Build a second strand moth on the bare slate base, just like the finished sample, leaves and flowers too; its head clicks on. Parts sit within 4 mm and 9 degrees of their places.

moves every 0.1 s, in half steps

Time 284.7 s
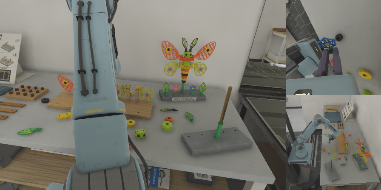C527 R461601403465583457528553580011e475500371

R617496484505562536500
R618496486512562530500
R620494487520560527500
R620494487527560521500
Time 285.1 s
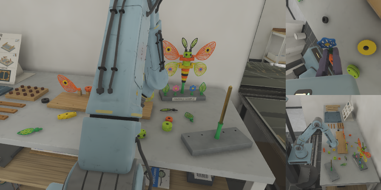C527 R487600400434574491551553568011e501494367

R622496489532560516500
R627496490538558508500
R631496489542554504500
R631494489544550497500
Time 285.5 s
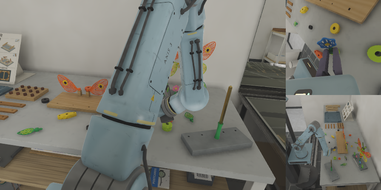C527 R515599398436565541575539554011e521492358

R632494489545548493500
R632494487542542487500
R634496485540540486500
R629498483538534484500
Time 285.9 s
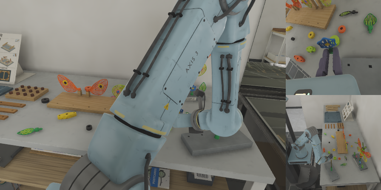C527 R545598395461551577592517536011e538494349

R625504484535530481500
R603518487527522482500
R573530489520516488500
R538524496511508494500
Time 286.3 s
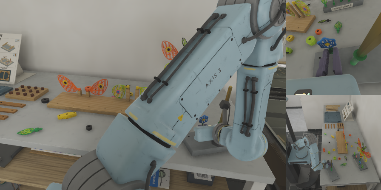C527 R564602392478540589597501523011e554503345

hold
hold
hold
hold
R500504498
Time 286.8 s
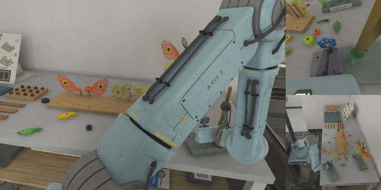C527 R565603392479539590597500522011e556505345

R502508498498502500500
R502508498
R500508500500500500500
R500512500
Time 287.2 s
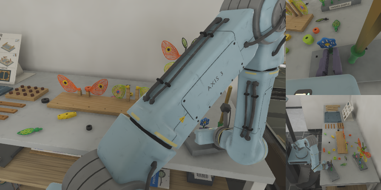C527 R565604392480539590598500522011e556506346

R500514500
R500510500
hold
hold
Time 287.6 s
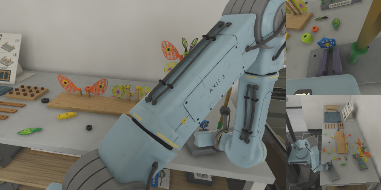C527 R565607392480539590598500522011e558508346

hold
R500508500
R500516500500500500506
R500512500
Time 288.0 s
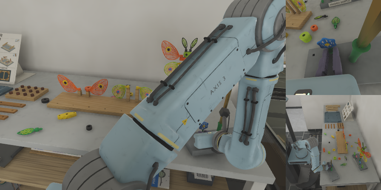C527 R565609392480539590598500522016e559509347

hold
hold
R500500500
R504498497
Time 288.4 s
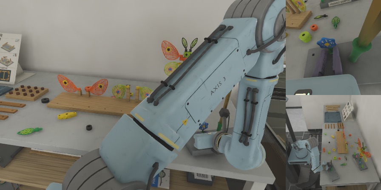C527 R565609392480539590598500522017e559510347

R505496495
R507490486
R506484480
R506472480
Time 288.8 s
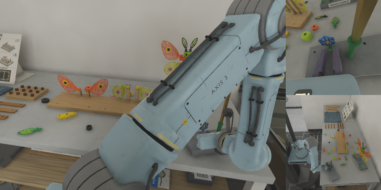C527 R567607389480539590598500522017e559508344

R503460487
R501442494
R494428501500502500500
R478412513500506502500
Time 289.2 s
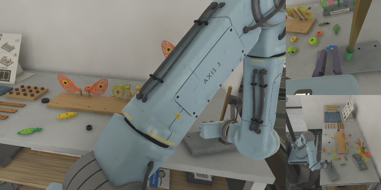C527 R566592388481539590598500520017e551498340

R459402527501510504503
R433414542498510502500
R420434555496512503500
R433440569492512502500
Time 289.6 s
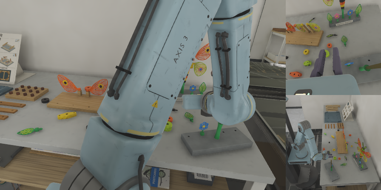C527 R551575398487540591599503512020e528483336

R459440578488510500500
R489442576484508501500
R513448565480508502500
R525456552480506500500
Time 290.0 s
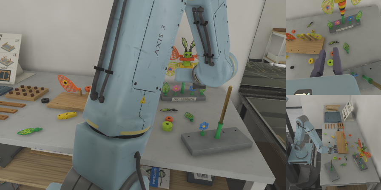C527 R550563413492552585600505506020e514477332

R527462543479502498500
R524470536479502498500
R523472532477502499500
R521474530478502501500
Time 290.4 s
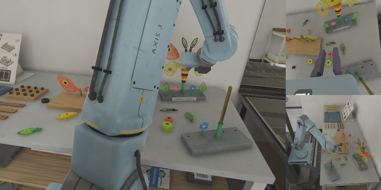C527 R555556421494566575600505504020e512477334

R521478532478502501500
R521484534473500499500
R526494537467498499500
R525524534458498496500
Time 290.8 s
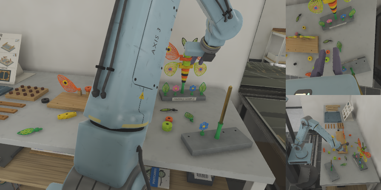C527 R561553429494581559600505504020e512481342

R522554526450498496500
R513574512444498495500
R505584497442496494500
R500588490440496494500
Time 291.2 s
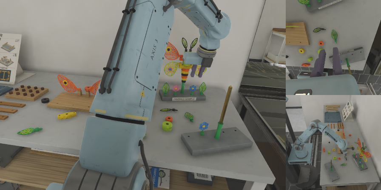C527 R563570431496598520600503505020e513492362

R501588487440496494500
R501588487440496494500
R501588487440496494500
R500596488440494494500
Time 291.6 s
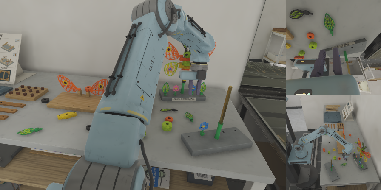C527 R563587428500598479600502506020e513512381

R500596490445496493500
R500586492464498495500
R499574496483498497500
R499542496
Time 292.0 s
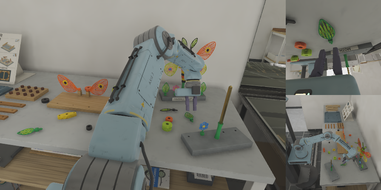C527 R563607427504588452600500509020e514532393

R500514500
hold
hold
R501516494
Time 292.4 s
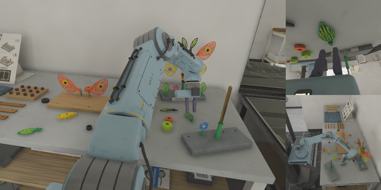C527 R563608427504588452600500509020e513533393

R503532487
R503536485
R501528485500500500495
R496518489
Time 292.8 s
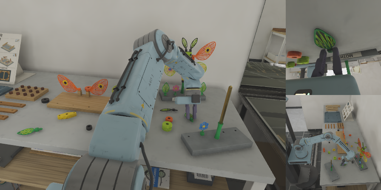C527 R564615423504588452600500508015e513534394

hold
R496500501
hold
R500500500500500500496
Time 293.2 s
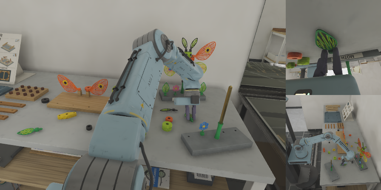C527 R563615423504588452600500508015e513534394

hold
hold
hold
R500496500e507494496
R500490500
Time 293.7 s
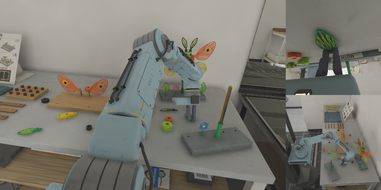C527 R563615423504588452600500508012e513534394

R500480500
R498472500
R500474500
hold
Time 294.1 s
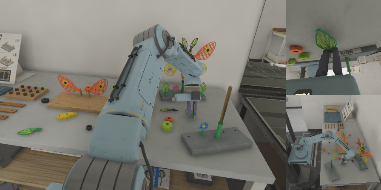C527 R563610423504588452600500508011e513530392

hold
R500500500
hold
R505484497504500501500
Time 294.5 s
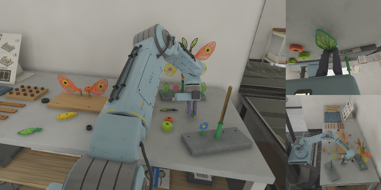C527 R563610423504588452600500508011e513530392

R514456491513500501500
R532428479523498503500
R551412469536496505500
R563404460546496505500
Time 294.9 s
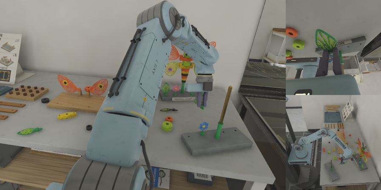C527 R572593418502596473599501511011e516515383

R566400456554496505500
R567402458558496506500
R571400457561496508500
R571402457561496510500
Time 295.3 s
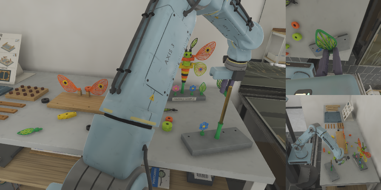C527 R587572408497599517599500514011e525494359

R567404460562494512500
R563426460557494509500
R558464463548496506500
R540516475542496508500
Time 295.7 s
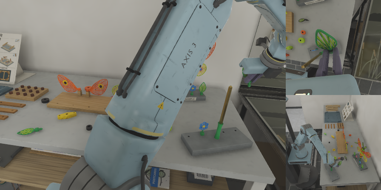C527 R599559400491584554598500517011e535488340

R520564490543496509500
R506592499545496511500
R501602504547496509500
R497610505545496509500
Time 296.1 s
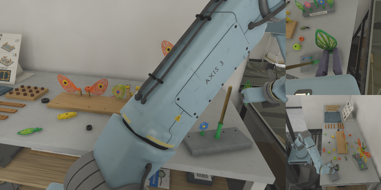C527 R601576400484564575598500520011e550495335

R497618505543496509500
R499612504534496507500
R498596500521498504500
R496564501511500502500
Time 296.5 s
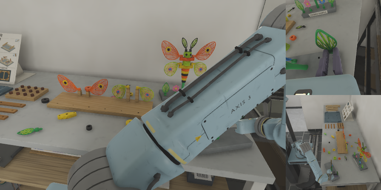C527 R601602400480542589598500522011e569513332

R498528500
hold
hold
R500504500500498500500
